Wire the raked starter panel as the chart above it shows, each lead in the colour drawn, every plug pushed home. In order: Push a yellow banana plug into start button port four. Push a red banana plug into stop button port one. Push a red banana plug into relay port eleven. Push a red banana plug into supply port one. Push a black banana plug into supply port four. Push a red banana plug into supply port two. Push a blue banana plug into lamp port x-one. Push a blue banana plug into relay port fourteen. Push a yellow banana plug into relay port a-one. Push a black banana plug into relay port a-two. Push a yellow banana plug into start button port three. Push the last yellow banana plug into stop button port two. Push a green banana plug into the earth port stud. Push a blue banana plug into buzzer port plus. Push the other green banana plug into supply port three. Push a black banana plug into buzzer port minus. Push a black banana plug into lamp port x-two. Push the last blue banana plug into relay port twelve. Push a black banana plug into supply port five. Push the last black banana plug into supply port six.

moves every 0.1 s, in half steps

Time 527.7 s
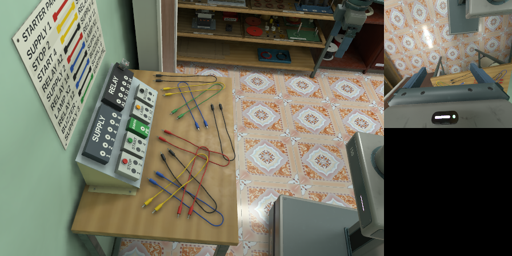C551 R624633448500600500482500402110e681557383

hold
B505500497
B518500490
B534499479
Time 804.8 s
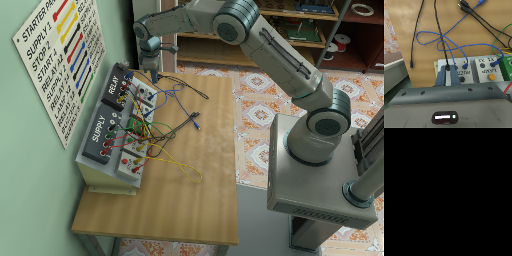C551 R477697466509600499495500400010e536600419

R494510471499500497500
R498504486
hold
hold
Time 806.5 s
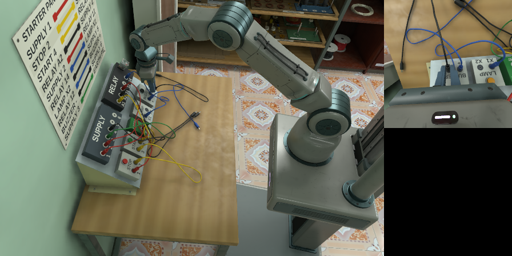C551 R475704461511599499495500400010e533603418

R493510501
R490512502
R488512503
R488510501
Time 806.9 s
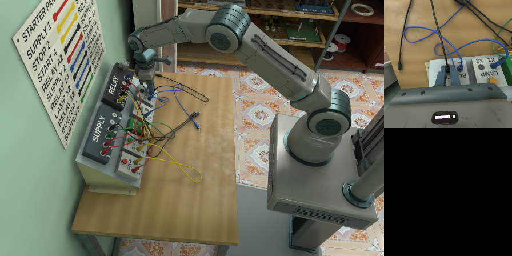C551 R474706460512599499495499400010e532606419

R488510503
R486512502
R486514502
hold
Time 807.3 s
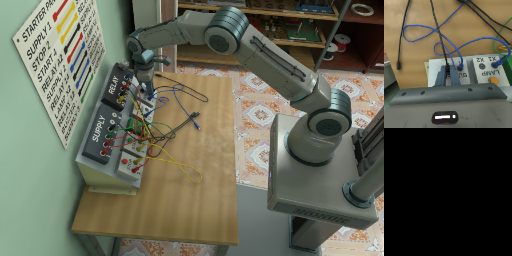C551 R473707460512599499495499400010e531607419

hold
R495504502502500501500
R499500502500500500511
hold
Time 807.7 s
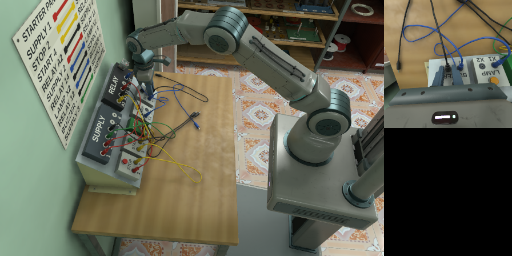C551 R473707461513599498494499400021e531607419

hold
hold
R500494500
R503474499
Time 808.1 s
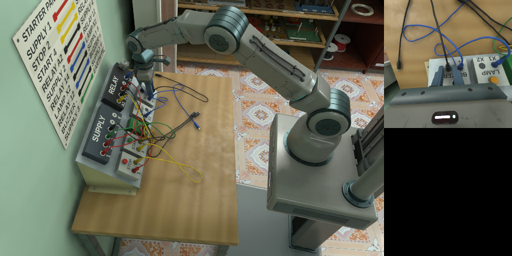C551 R473706461512599499495499400021e531607419

R506446501
R509420500
R511404501
R512398499500504500500
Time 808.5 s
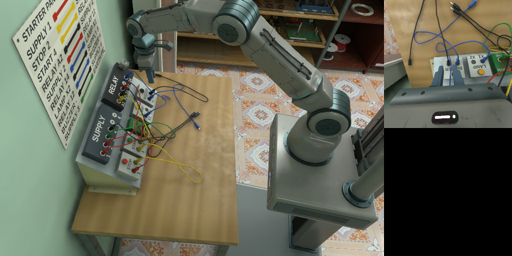C551 R475688461512599499494499400021e536599417

R512402497502510501500e527458482
R520432494502530501500e524462478
R530464492501550503492e525464481
R539488492502560505500e527462480
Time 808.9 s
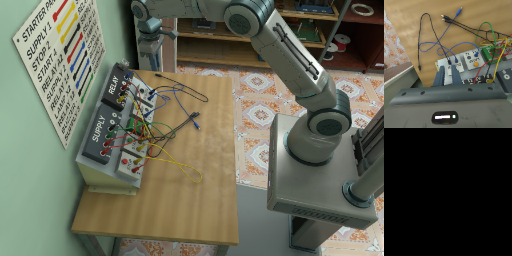C551 R480676459509600497468500405013e542590413

R544496492503562508500e531462477
R546498491503562508500e533462473
R548500492505560509500
R553500492507560508500
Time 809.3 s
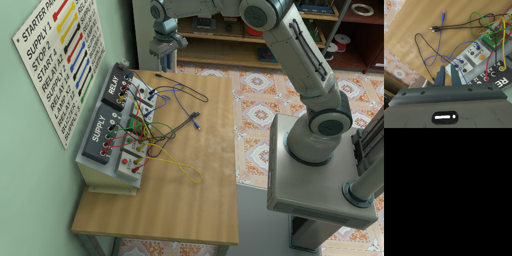C551 R490676458502600498429500429013e549581408

R555502491509560509500
R557504492512560508500
R559510493513560506500
R559520493513560504500
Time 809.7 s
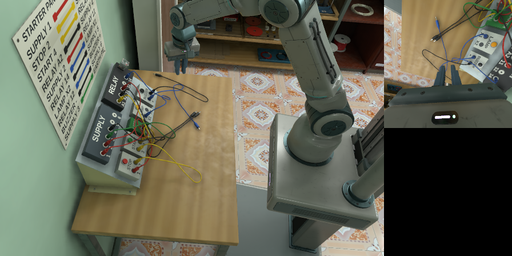C551 R503677456497600507405500468013e558574400

R557532492514560502500
R556544494514560502500
R555554495515560501500
R554568495517560497500
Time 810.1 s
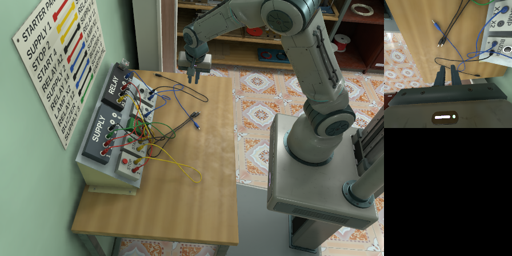C551 R515687455502598519401500512013e558573392

R549578495518560495500
R543586494516558494500
R537590496514554493500
R528586498512542494500
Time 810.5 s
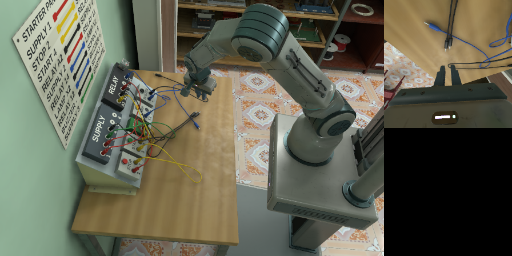C551 R524706454516595526414500552013e543586383

R517574497509528495500
R509556500505514498500e461550493
R504540500501506498500
R501520498
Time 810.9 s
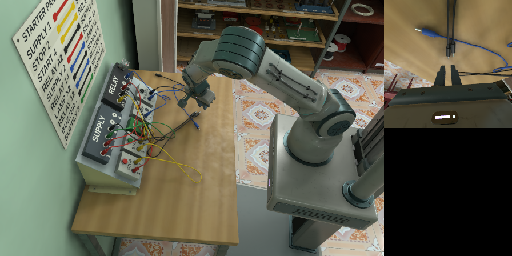C551 R526718454521594527420500560013e534597381

R500506500
hold
hold
R498500499
R498504499
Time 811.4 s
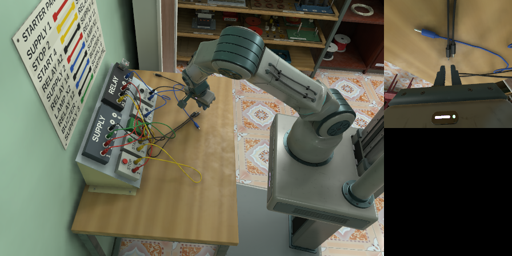C551 R526718454521594527420500560013e534598382

R496508498502502501500
R496510498502504501500
R496512498
R498512499500502500500
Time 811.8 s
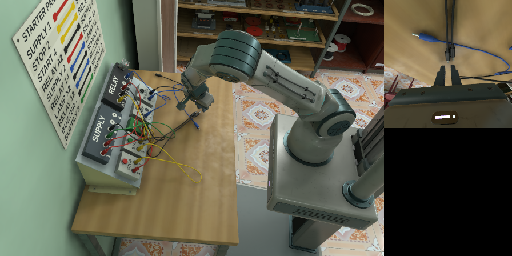C551 R525720453521594527421500561013e532600381

R498510499499504502500
R497510496
R496510498500502500500
R496512498500502500500
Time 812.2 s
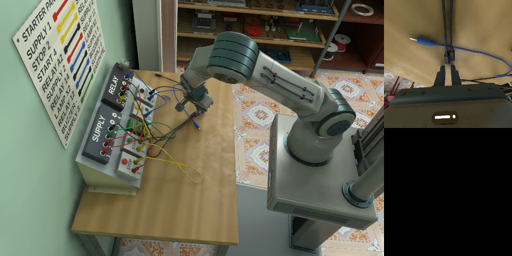C551 R525723453521594527423499563013e531601382

R499512497500502500500
R500510500500502500500
R500500500500500500500
hold
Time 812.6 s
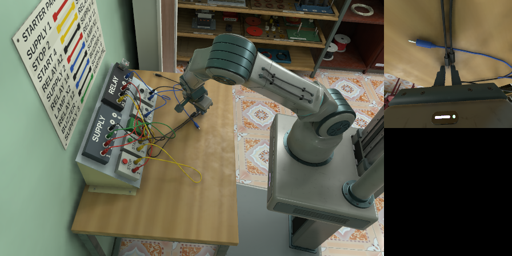C551 R524724453521594527423499564013e531602382

hold
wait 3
R500500500500500500487
hold
hold
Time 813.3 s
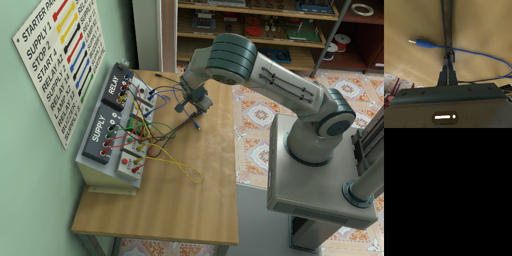C551 R525724453521594527423499564002e531602382

hold
hold
hold
R512480493500506500500
R527460484498514499500
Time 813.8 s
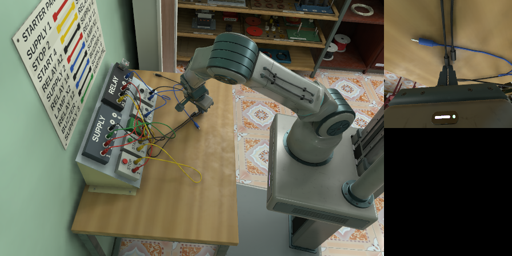C551 R526721452522594526425499566002e531601381

R550456471498526499500
R568466459500538500500
R581484452501546498500
R582502453501548498500
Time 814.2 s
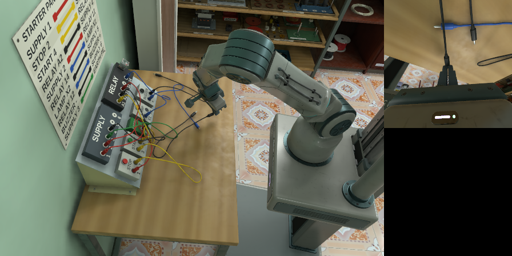C551 R541715443529594519447500585002e537595375

R570520460498540499500
R553530468498530499500
R536532480500520500500
R521528488500512500510
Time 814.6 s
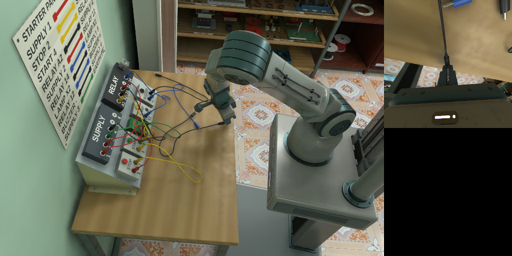C551 R551720437532594512464500593002e536596375

R510518494500506500500
hold
R500500500
R499494502500498500509
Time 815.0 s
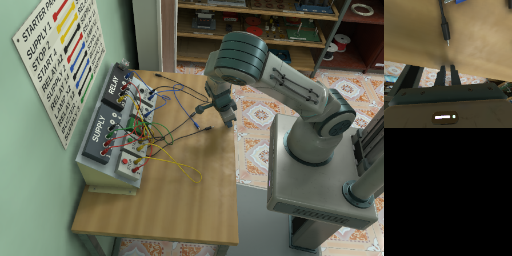C551 R552723436532594512467500594012e535597376

R491474505500496500500
R480454506500490500500
R448454515500476500500
R416468528500464500500
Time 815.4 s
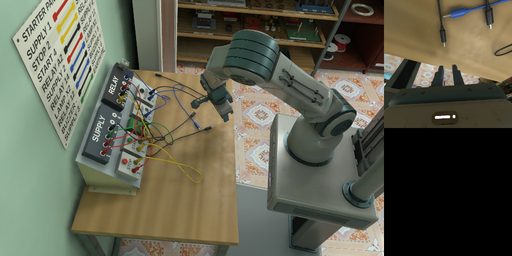C551 R544714439530594516455500589021e539594373

R400488534500456500500
R400504534500454500500
R410514530500460500500
R424520524500466500500
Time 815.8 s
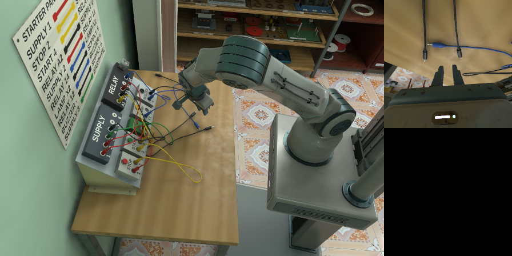C551 R524715445525594524430500571021e535598374

R443518517500474500500
R461512512502482501500
R479506508
R495502502500498500500
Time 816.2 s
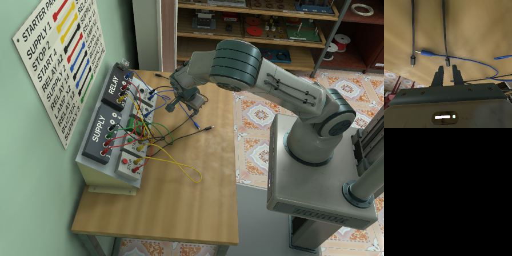C551 R517718448522594527422500563021e532601375

hold
hold
R500520500499498502500
R502538501
R501530503
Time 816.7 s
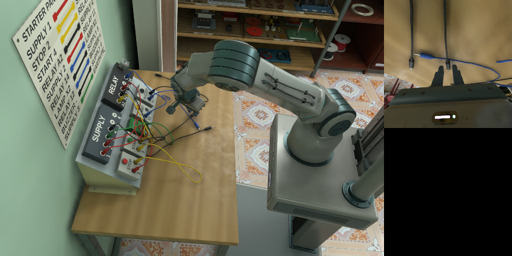C551 R517722448521594526422500562021e531603377

R500510500
hold
R500500500500500500479
hold
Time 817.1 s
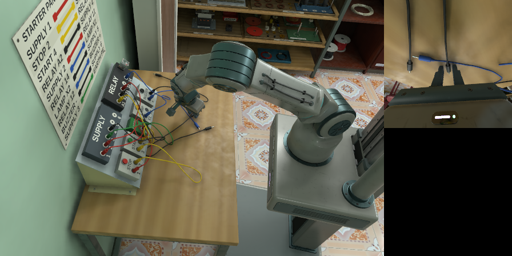C551 R517723448521594527422500562021e530604377

hold
hold
hold
hold
R532486513500506500500
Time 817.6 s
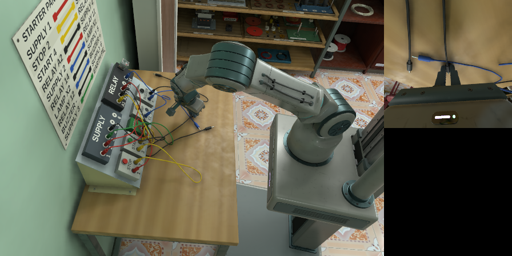C551 R517723448521594527422500562010e530604377

R563474526500512500500
R579484534500516500500
R577504534500516500500
R557516525501512498500
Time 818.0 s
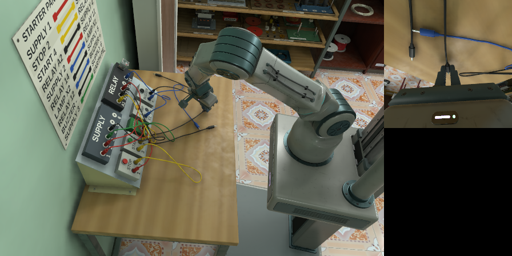C551 R531721454523594524429500570010e533599384

R535516515501508498500
R515510505
R504504502500502500511
hold
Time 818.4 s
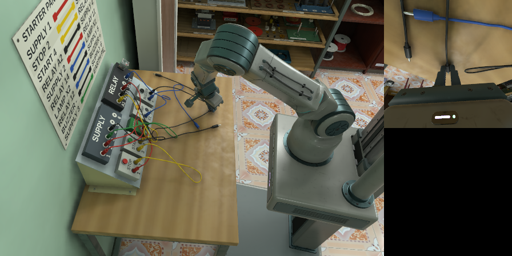C551 R536723456525594524431500573021e532600387

hold
hold
R500498500503500499500
R498484499513500486500
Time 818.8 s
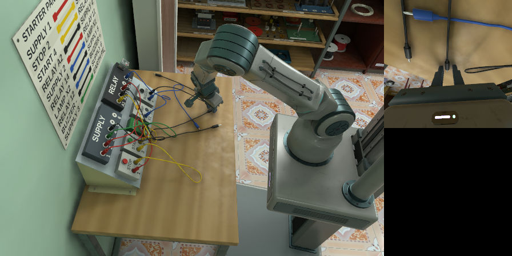C551 R536723456525594524431500573021e532600387

R497470496525500472500
R496474494532500465500
R495484497534500465500
R496490500526500473500
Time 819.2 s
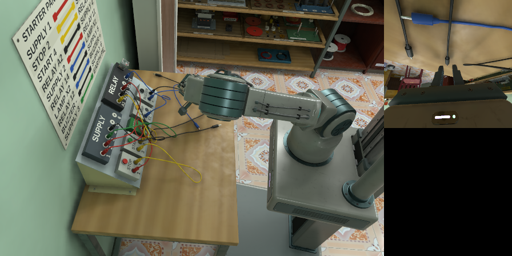C551 R535718456545578543431500573021e527618363

R498494499518500482500
hold
hold
hold
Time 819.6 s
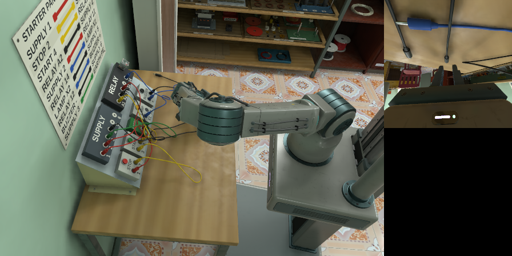C551 R535717456551571548431500573021e526626357

R500500500
R500500500501500498500
R497502496501504498500
R496506494500508500500
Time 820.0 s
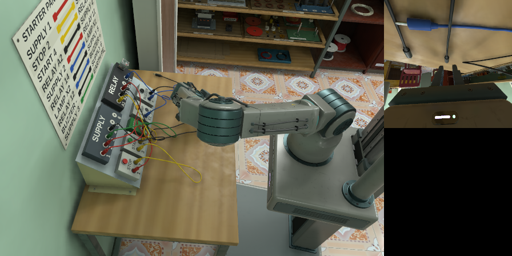C551 R535718455552570548432500574021e526627357

R495506493500510500500
R495506491500512500500
R496508494500508500500
R499510497
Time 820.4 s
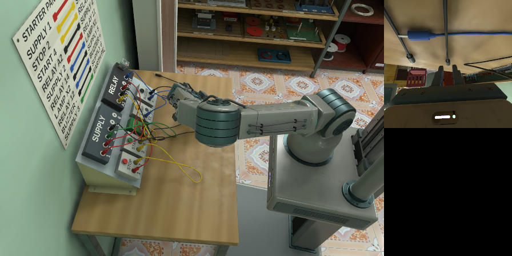C551 R534719454555570544438500578021e525629358

R500512500
R500512500
R500512500
R500510500
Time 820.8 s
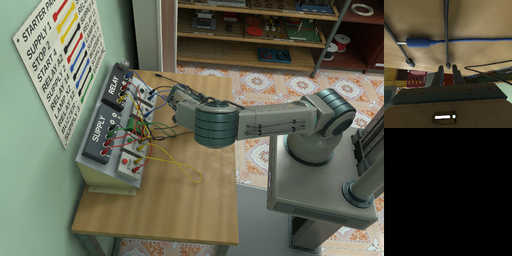C551 R534722454556570544438500578021e524631358

R500510500
R500512500
R500512500
R500500500
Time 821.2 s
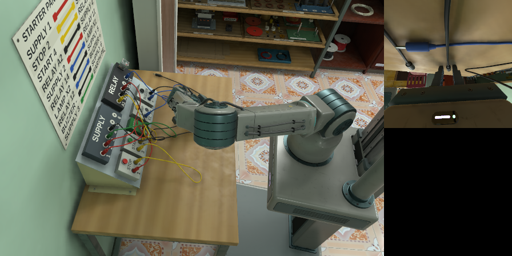C551 R534723453556570544438500578021e524632358

hold
hold
hold
hold
hold
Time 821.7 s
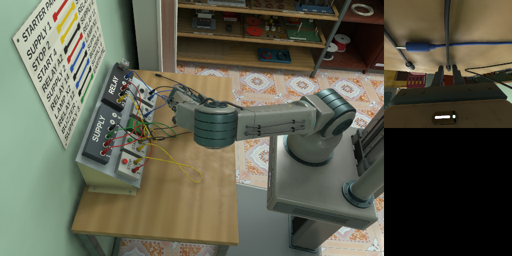C551 R534723453556570544438500578021e524632358

R500500500500500500479
hold
hold
hold
R499494502
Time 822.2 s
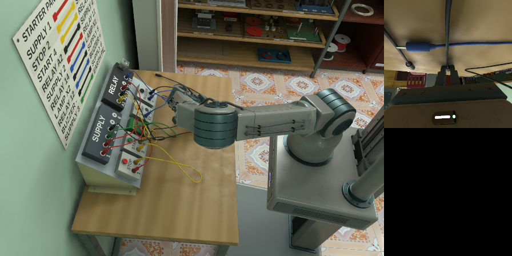C551 R534723453556570544438500578010e524632358

R497472501496490503500
R494452499492478507500
R488446497488462512500
R486448498484450515500
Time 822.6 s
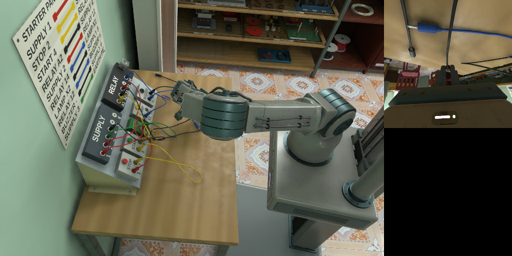C551 R532715453544576548426501567010e529619357

R482452496480444515500
R483454494476442513500
R479458492476442508500
R473460492477442507500
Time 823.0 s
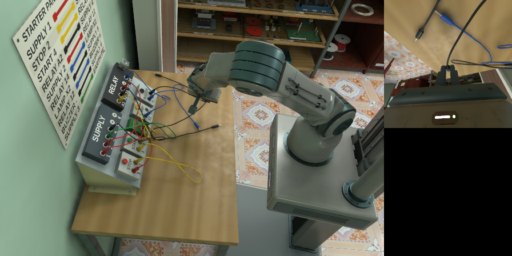C551 R528704452515587547405501530010e543591367

R464462487476442504500
R460464485477442502500
R459466485479440499500
R459466485478440496500
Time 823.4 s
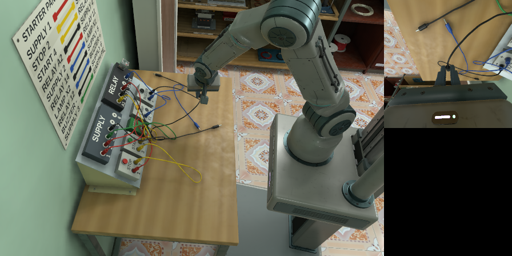C551 R521697449497593536400501492010e558574384

R459466485478440494500
R460466485479440492500
R457468484481440489500
R451474483482440487500
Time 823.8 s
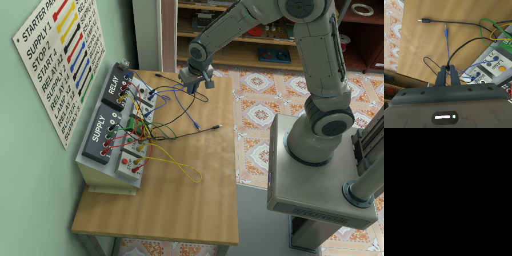C551 R511689445490598516417501444010e566569398

R438482481485440486500
R429490482486440487500
R423496481487440485500
R422498483490438484500
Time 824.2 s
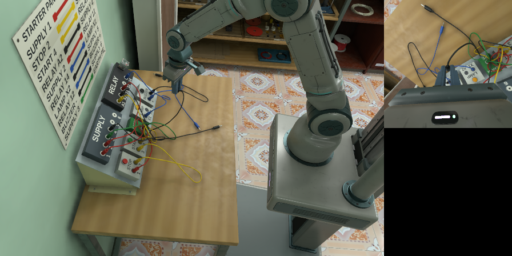C551 R496686441497600502450500413010e559574405

R418504485493438483500
R420516486497444483500
R435536493499460488500
R451548496499476493500
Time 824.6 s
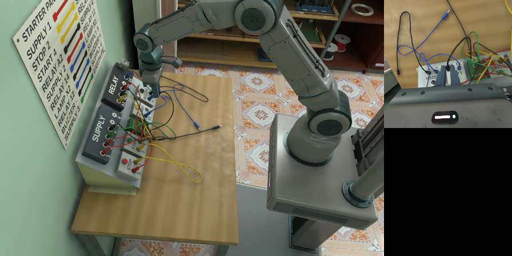C551 R480690438509600500488501401010e545586409

R470544499500486496500
R480534499
R489518499500498500500
hold
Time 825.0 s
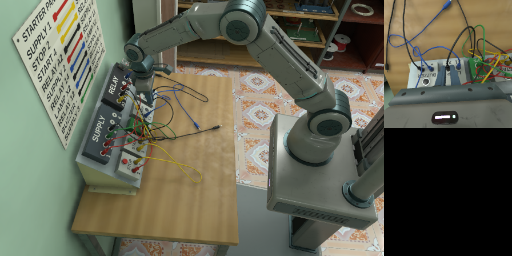C551 R475697438511599500495501400010e539593410

hold
hold
R503500499
R503504499
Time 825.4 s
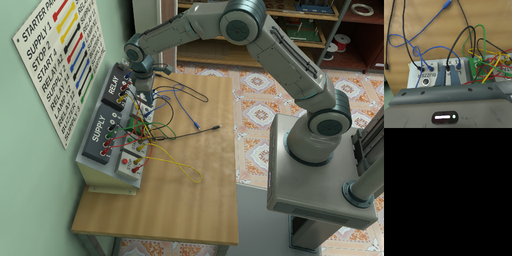C551 R475697438511599500495500400010e539593410

R503508499
R503512499
R504512500
R505510498
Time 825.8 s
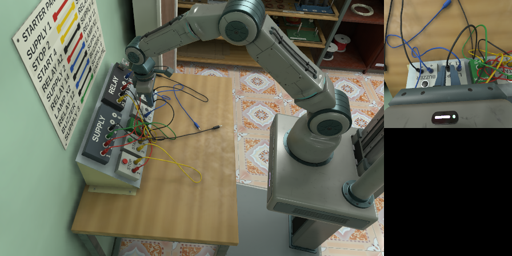C551 R476700438511599500495500400010e538593410

R505510498
R503510499
R498510499
R496508500
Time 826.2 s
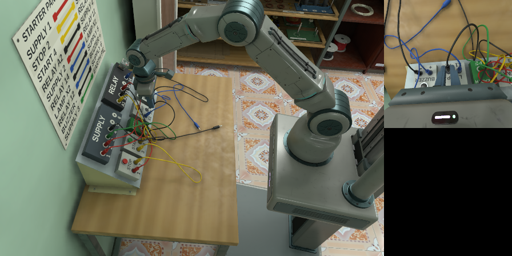C551 R476702438511599500495500400010e538594410

R493508501
R493508501
R493510501
R493510501
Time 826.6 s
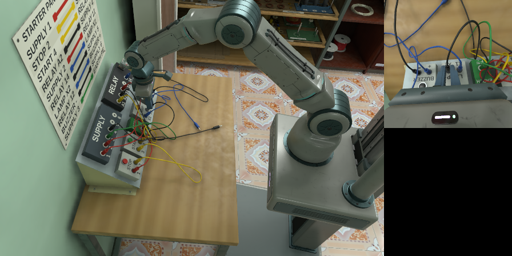C551 R475704438511599500495500400010e536596411

R494510499
R491510500
R491512500
R489514499
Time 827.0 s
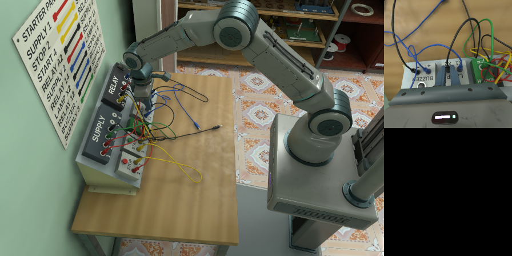C551 R474705438512599500495500400010e535598411

R488516501
R487516500
R489514499
hold
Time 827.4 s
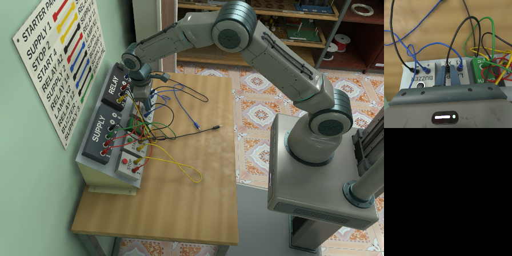C551 R473706438512599500494500400010e534600411

hold
R496506500
R500500500500500500511
R502500501
hold
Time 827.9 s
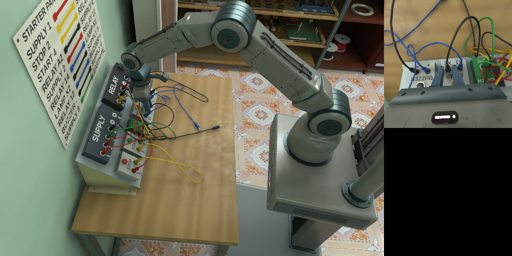C551 R473706438513599500495500400021e534599411

hold
R500494500
R503472499
R505444498
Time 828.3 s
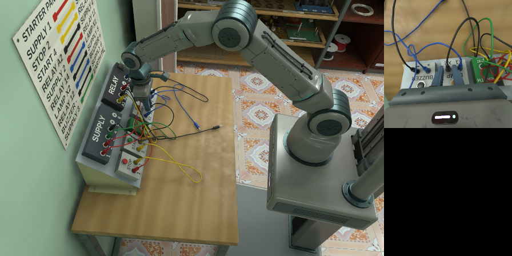C551 R473703438513599500495500400021e535598411

R509418500
R511402501
R513396500499492502500
R518406500499480502500
